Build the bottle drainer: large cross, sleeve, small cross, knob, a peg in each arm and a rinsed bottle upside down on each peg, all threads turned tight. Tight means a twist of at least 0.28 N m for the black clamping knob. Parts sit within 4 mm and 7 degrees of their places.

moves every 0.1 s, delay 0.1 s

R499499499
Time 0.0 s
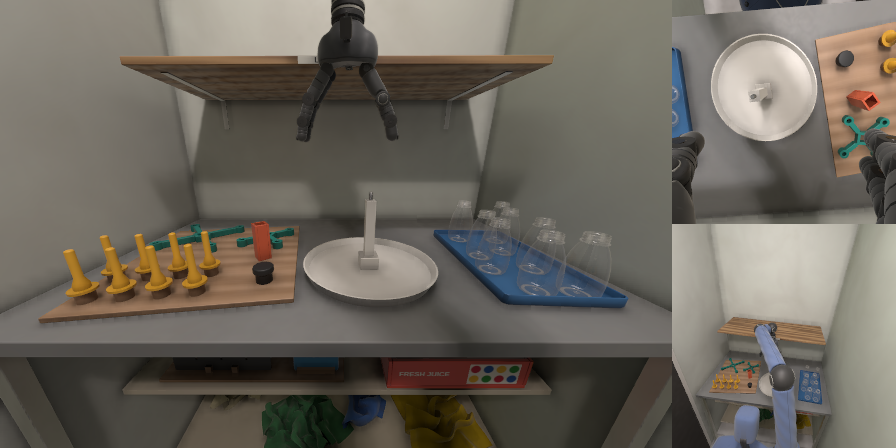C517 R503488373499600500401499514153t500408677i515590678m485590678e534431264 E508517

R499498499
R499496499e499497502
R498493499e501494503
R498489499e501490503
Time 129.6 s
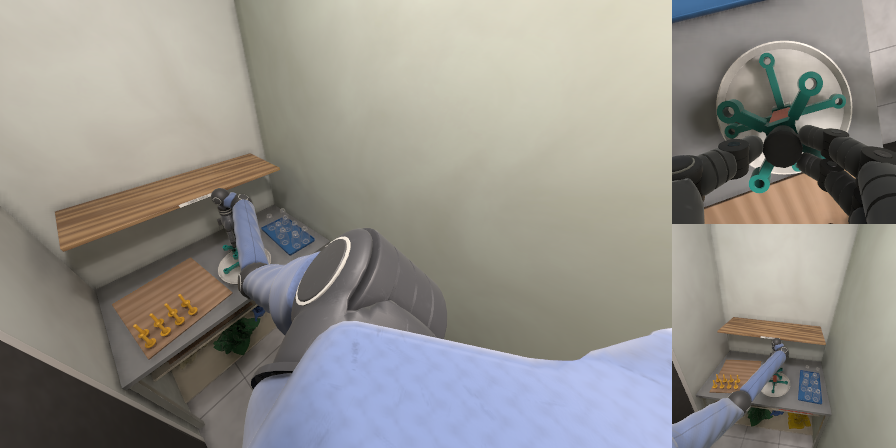C538 R372697463500600500540500409034t500468676i515523678m485525678e436648361 E423538

R501500498500555501500t500510497i500492497m500491497
R501500498500556501500t500521493i500484494m500482494
R501500498500556500500t500528489i500478491m500476491
R502499498500555500500
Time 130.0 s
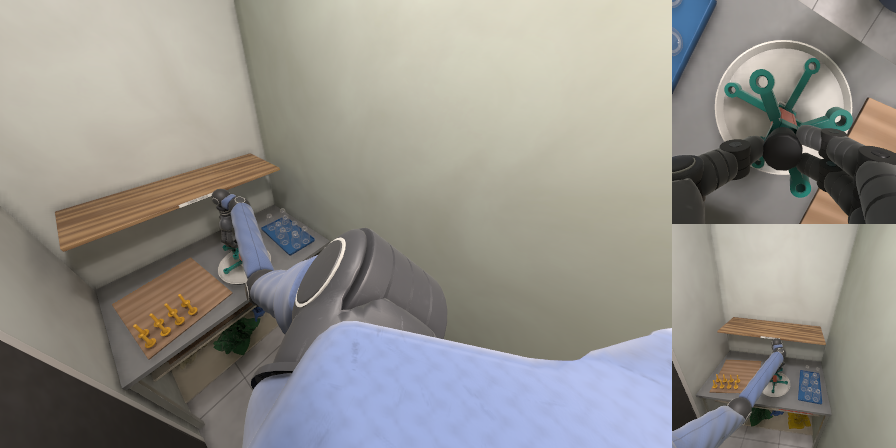C538 R372698463500600499460499408029t500470675i515521678m485523678e441653359 E423538

R502499497501556501500t500528489
R502499497500556501500
R502499497500555500500i500479492
R502499496500556500500
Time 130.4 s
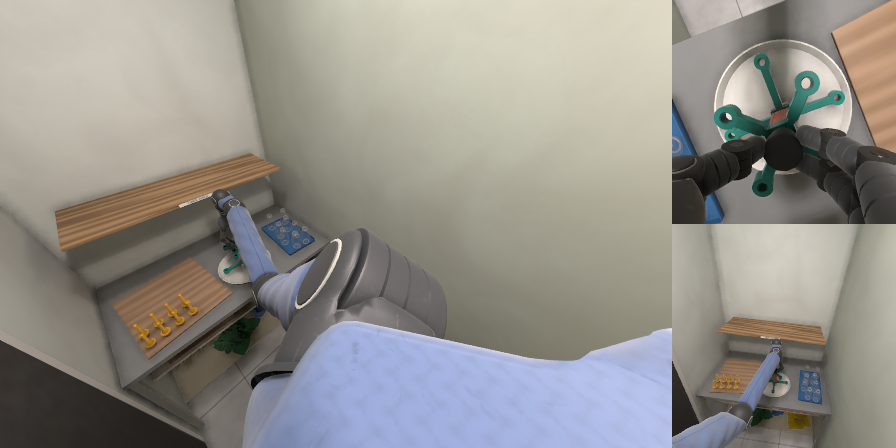C538 R373698463499600500405499470028t500472675i515521677m485523678e446657358 E423538

R502499496500556500500
R502499495499556500500t500526490i500478491m500475491
R502499495499556500500
R501499495499556500500
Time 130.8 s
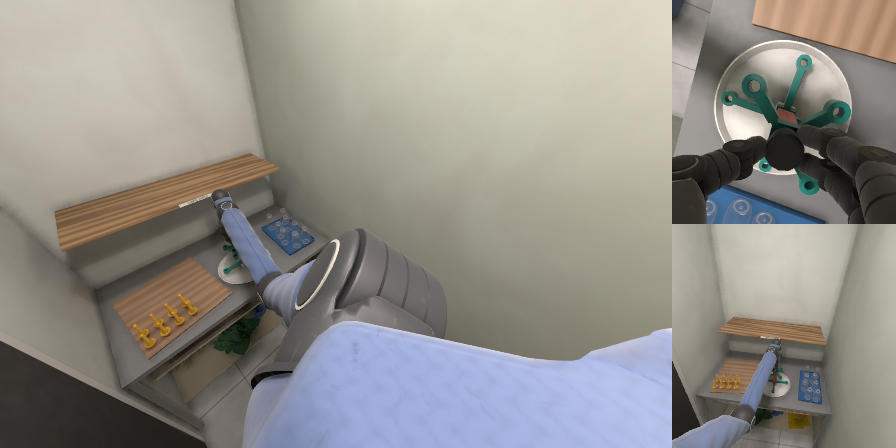C538 R373698462500600500415500553028t500473675i515522678m485524678e450658360 E423538

R501500495499556500500
R501500495499556500500
R500500495499556500500
R500500496499556500500
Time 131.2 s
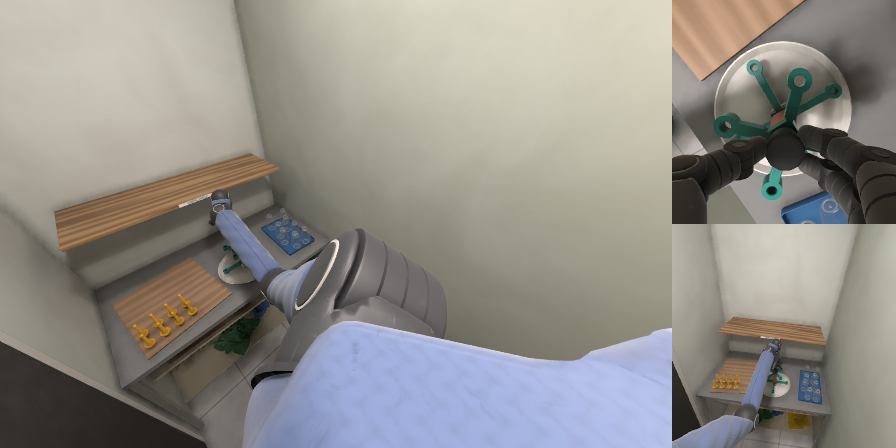C538 R372698462500600501496499600028t500474675i515523678m485525678e452656364 E423538

R500500496498556501500
R500500495498556501500
R500500495498556500500
R499500496498554500500
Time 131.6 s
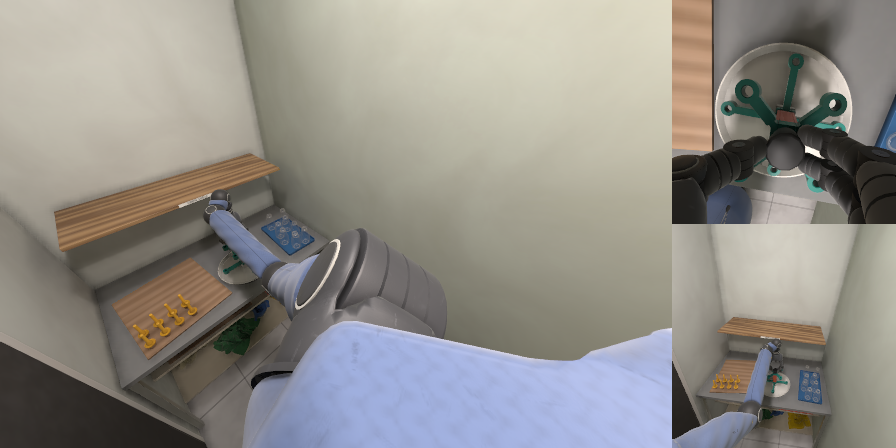C538 R372698463500600501574499567028t500473675i515522678m485524678e451651369 E423538

R500500496499545501500
R500500496499533501500e487486506
R499500496499518501500
hold
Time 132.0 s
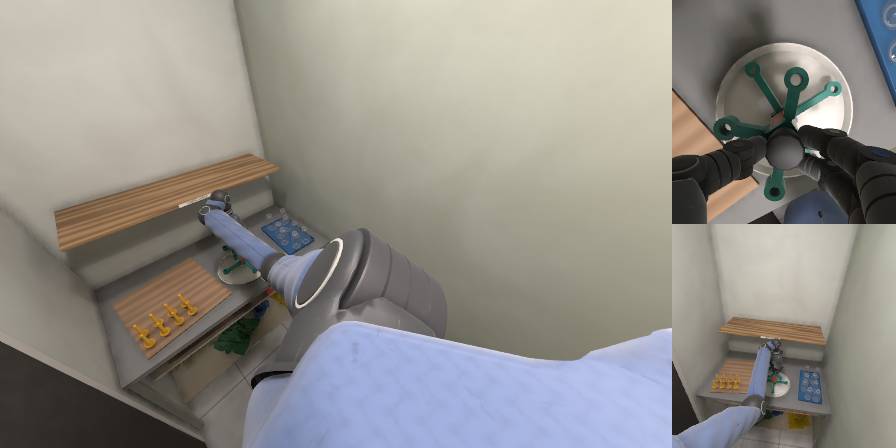C538 R372698463500600501599499512028t500473675i515522678m485524678e450646374 E423538

hold
R499497495t500519493i500482493m500480493
R499495495t500506498i500494498m500493498
R499494495t500499500i500501500m500501500
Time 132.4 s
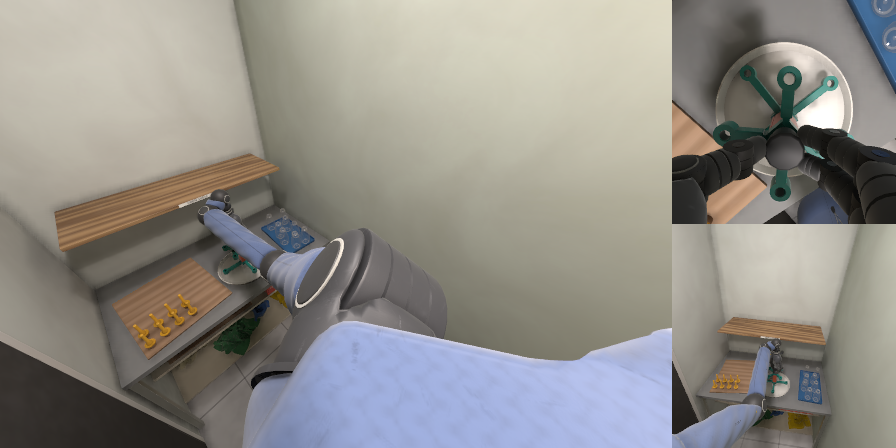C538 R372698463501600501600499510028t500473675i515522678m485524678e450646374 E423538

R499494495499497501500t500498500i500502500m500502500
R499495496499486501500t500497500i500502500m500502500
R500496496500473500500t500496500i500502500m500503500
R500497497500460500500t500491500i500510499m500511499
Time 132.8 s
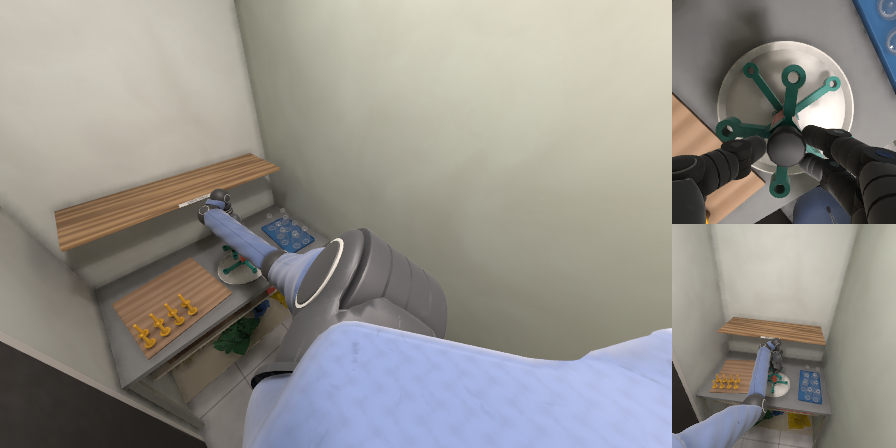C538 R372697462500600500598500518034t500471676i515527679m485527679e451646374 E423538

R501497498500450500500t500494501i500510499m500510500
R502498498500447500500t500496501i500509499m500506500
R502498498501446500500i500502500
R502497499501447500500t500499500
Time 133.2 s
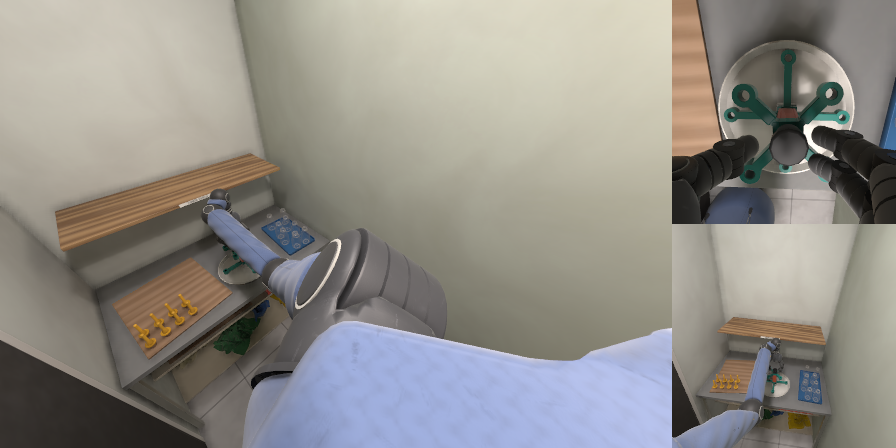C538 R372697462500600500555500584052t500463676i515538678m485537678e452653368 E423538

R502498498501446500500i500498500
R502498499500446500500
R502498499500447500500
R501497499501446500500
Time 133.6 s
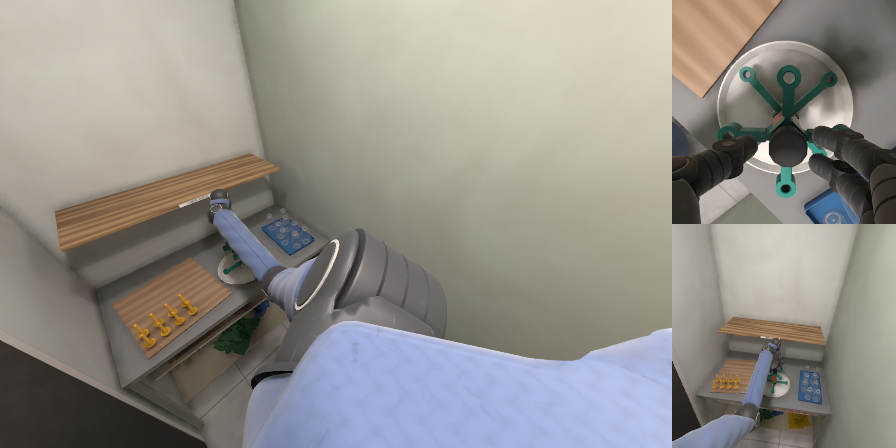C538 R373697462501600500485500599052t500462676i515537678m485537678e452656364 E423538

R502497500501447500500
R502498500500447500500
R501498500500447500500
R501497500501447500500
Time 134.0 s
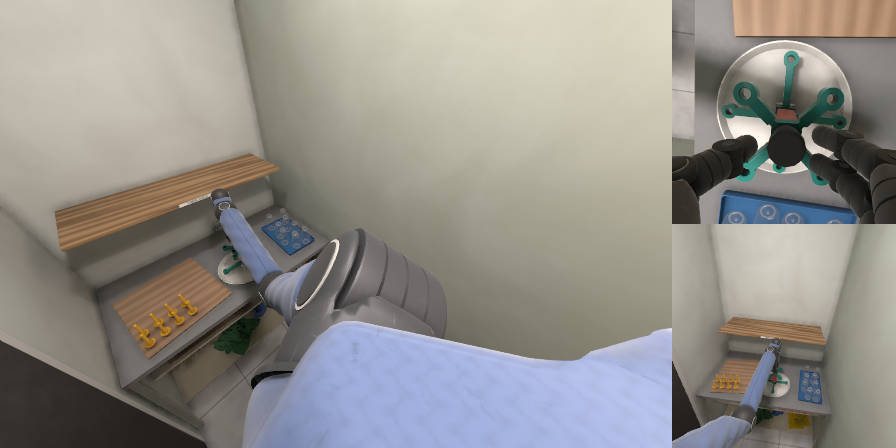C538 R373697462500600500417500556052t500462676i515537678m485537678e450658360 E423538

R501497500501447500500
R501498499500447499500
R501498499500447499500
R501498500500447500500
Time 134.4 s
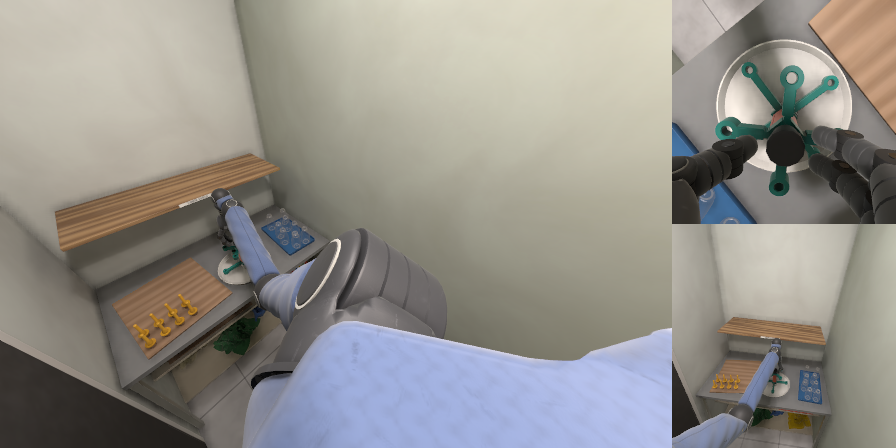C538 R373697462500600500403500476052t500462676i515537678m485537678e446657358 E423538

R501498500500448500500
R501498500501447499500
R500497499501447499500
R500497499500446499500
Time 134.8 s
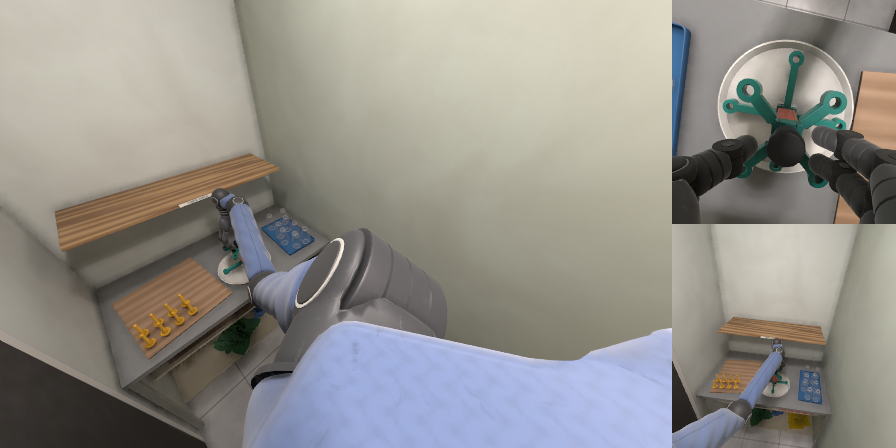C538 R373697463500600500451500413052t500462676i515537678m485537678e442654359 E423538

R500498499500448500500
R500498499500458500500
R500497499500469499500
R501497499500483499500
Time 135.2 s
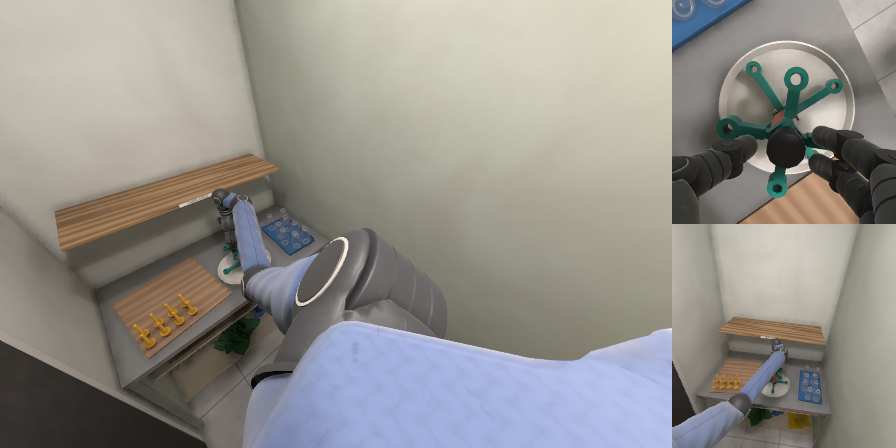C538 R372697463500600501525501403052t500462676i515537678m485537678e437649361 E423538

hold
R501497498
hold
Rt500504500i500496500m500495500
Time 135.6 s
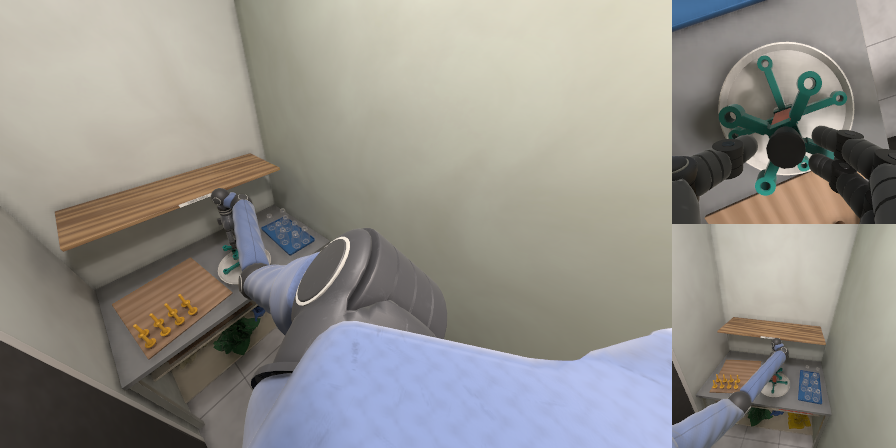C538 R372697463500600500540500408052t500462676i515537678m485537678e436648361 E423538

R501498497t500505500i500495500
Ri500495500m500495500
R501498497t500505500i500495500m500495500
Rt500505500i500495500m500495500
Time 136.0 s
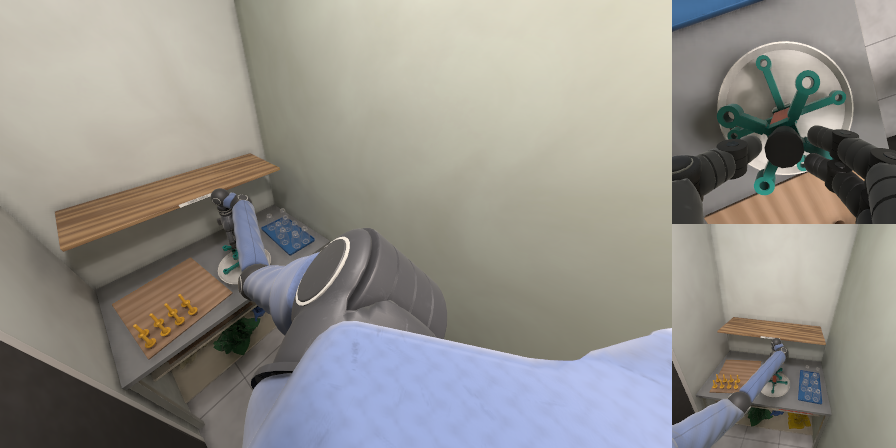C538 R372697462500600500539500408041t500468676i515531678m485531678e436648361 E423538

Rt500505500i500495500m500495500
Rt500505500i500495500m500495500
Rt500499500i500495500m500495500
Ri500495500m500495500
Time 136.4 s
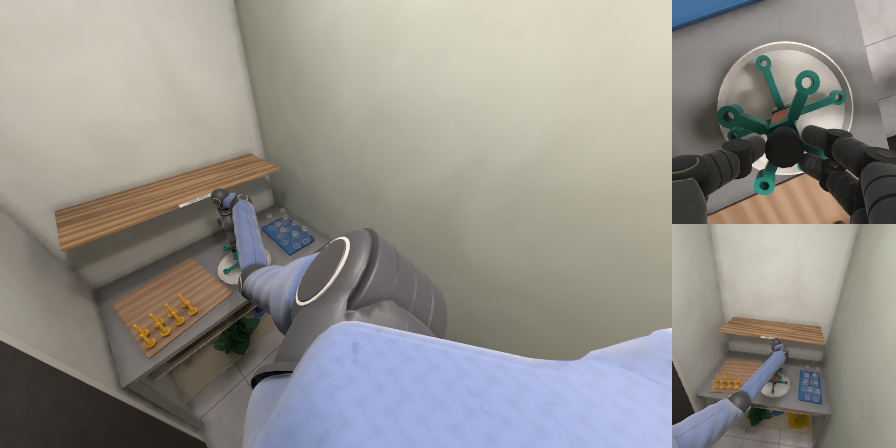C538 R372697462500600500539500408033t500471677i515526678m485526678e436648361 E423538

Ri500495500m500499500
R501498498500502500500i500499500
R501499499500512501500t500512497i500493498m500491497
R501499499500524501500t500521493i500487495m500484494
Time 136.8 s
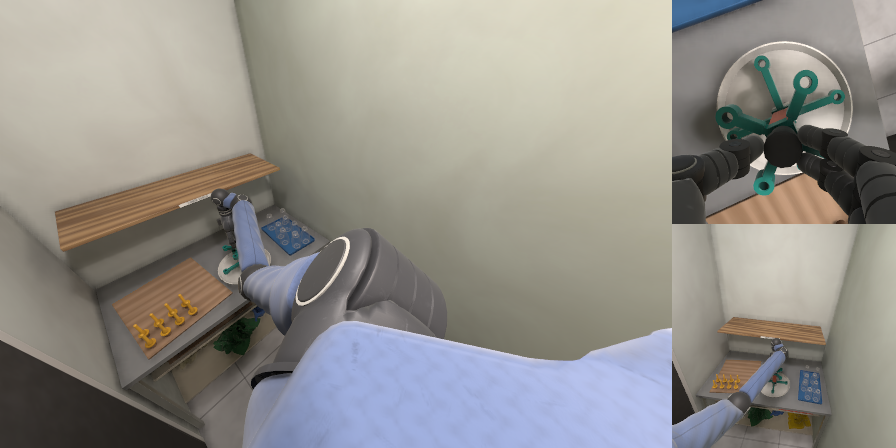C538 R372697462500600500536500407032t500469677i515523678m485525679e436648361 E423538

R501500498500537500500t500521492i500485494m500482493
R501500498500546500500t500523491i500483494m500480493
R501501498500550501500t500525490i500481493m500478492
R502501497500551501500t500528489i500479492m500476491
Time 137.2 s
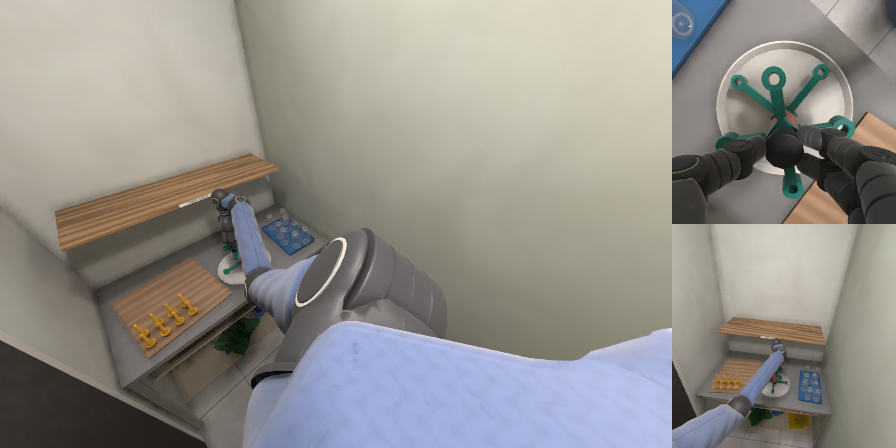C538 R372698462500600500477500403028t500473676i515522677m485523678e440652360 E423538

R502501497500551501500
R502501497500550500500
R502501497500550500500
R502501497500552501500
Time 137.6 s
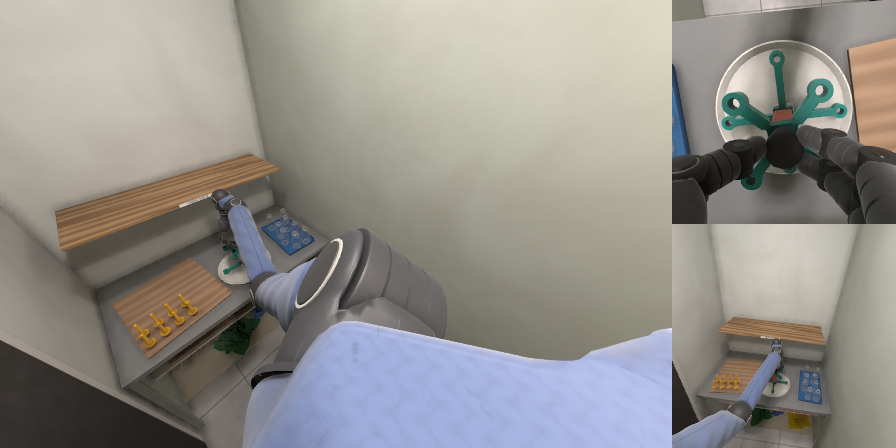C538 R373698462500600500410500456027t500473676i515521677m485523678e445657358 E423538

R502501496500551501500
R502501496500550500500
R502502496499551500500
R502502495499551500500
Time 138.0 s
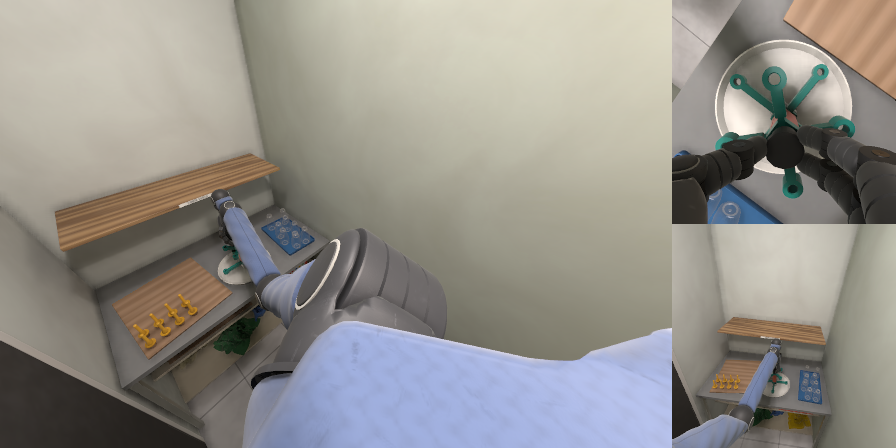C538 R373698462500600500403500523027t500473676i515522677m485524678e448658358 E423538

R501502495500550500500
R501502495500550500500
R501502495499541500500
R501502495499530500500t500525489i500477491m500474490
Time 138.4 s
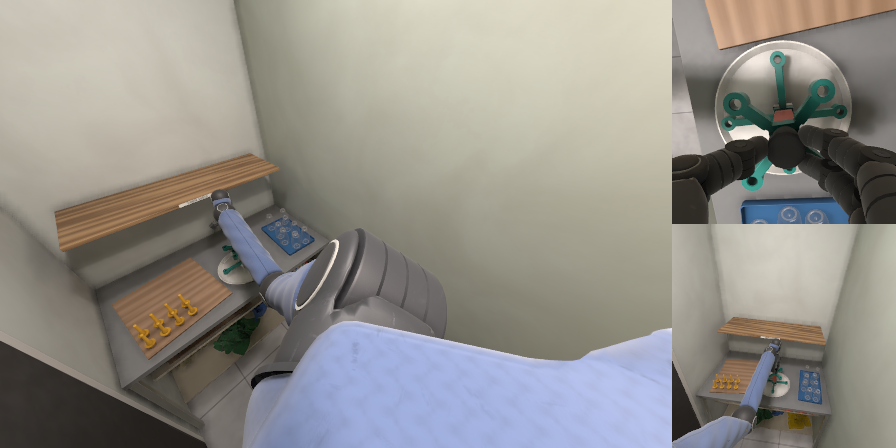C538 R372698462500600500450499587027t500475676i515523678m485525678e451658361 E423538

R501502495500516500500
R502502495500506500500
hold
hold
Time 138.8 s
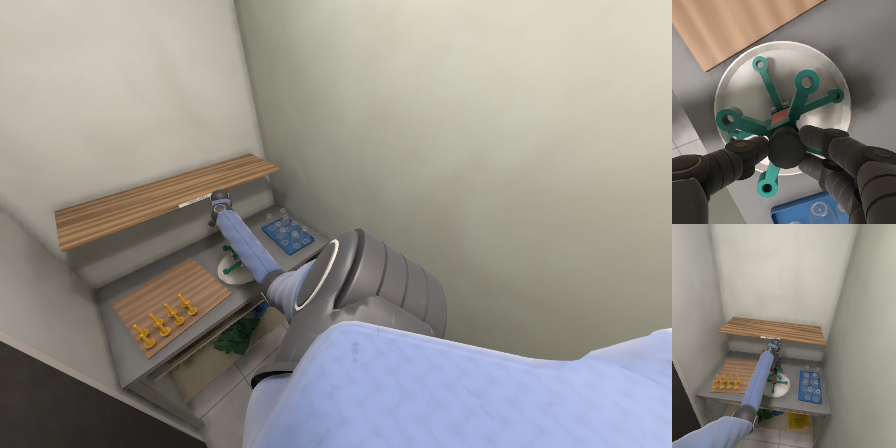C538 R372698462499600501464499593027t500475675i515523678m485525678e452658361 E423538

R501498496t500512496i500487496m500486496
R501496496t500499500i500499500m500499500
R501496496t500499500i500501500m500501500
R502496496499497500500t500497500i500502500m500502500
R502497497499485500500t500496500i500502500m500502500
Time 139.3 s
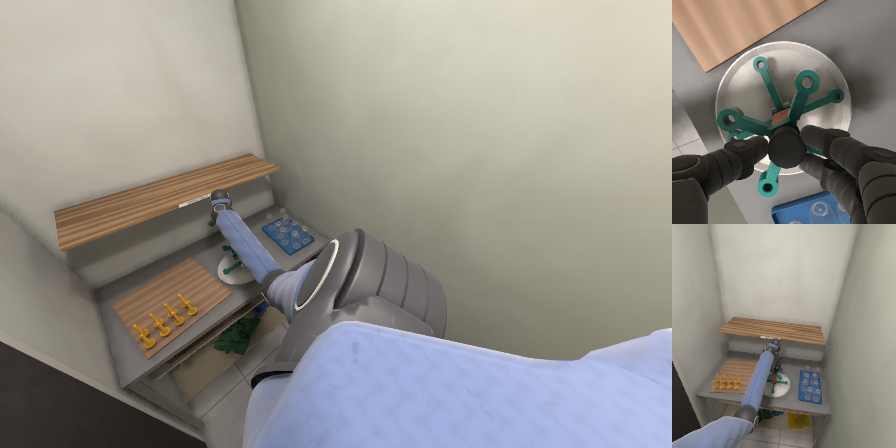C538 R373697461500600501464499593031t500474676i515526679m485528679e452658361 E423538

R501497498500472499500t500492500i500508499m500506499
R501498498500466499500t500492501i500510499m500509499
R501498499500468500500t500493501m500509499
R501498499500481500500i500503500m500503500
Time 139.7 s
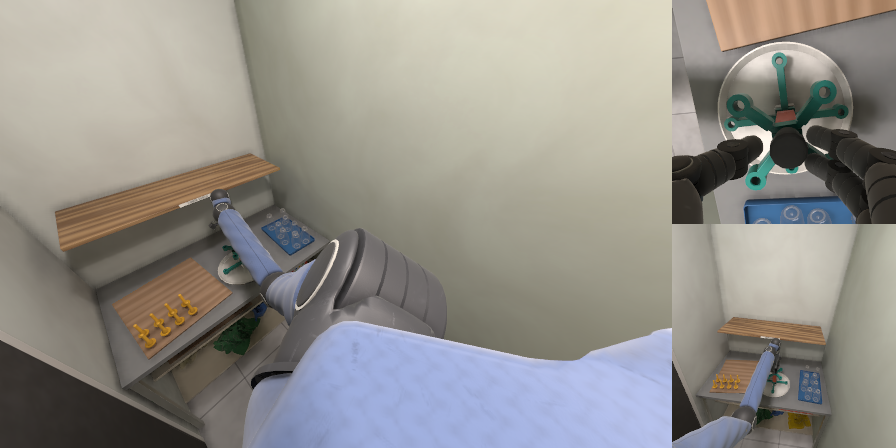C538 R373697461500600500434500575045t500466676i515533678m485534678e451658360 E423538

R501498499500493500500
Rm500498500
hold
hold
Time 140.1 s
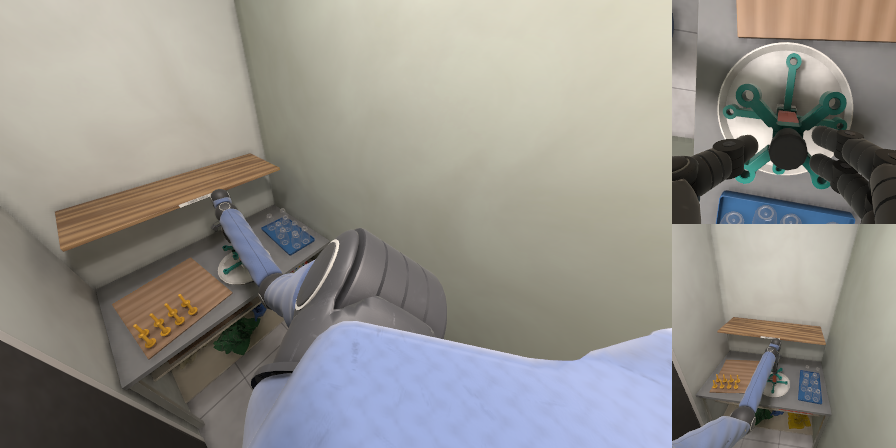C538 R373697461500600500422500562052t500463677i515537678m485537678e450658360 E423538

hold
R501498499
R501498500
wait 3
R502498500t500505500i500495500m500495500
R503499501
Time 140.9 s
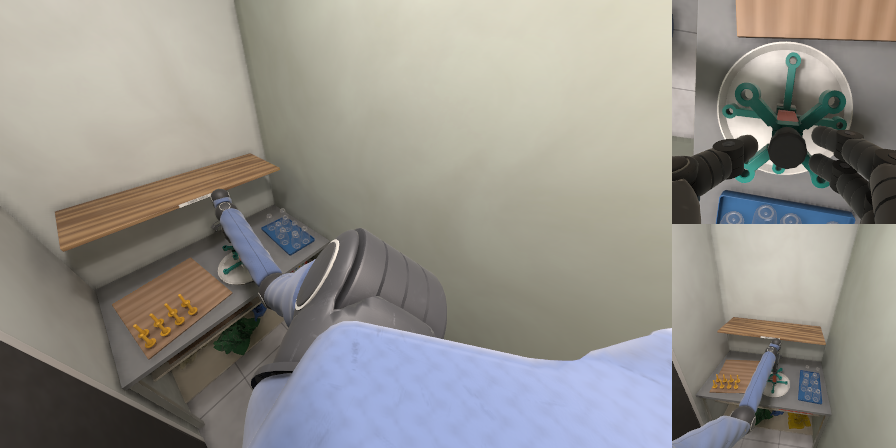C538 R373697462500600500422500562052t500463677i515537678m485537678e450658360 E423538

R503499501t500505500i500495500m500495500
Rt500505500i500495500m500495500
Rt500505500i500495500m500495500
Rt500505500i500495500m500495500
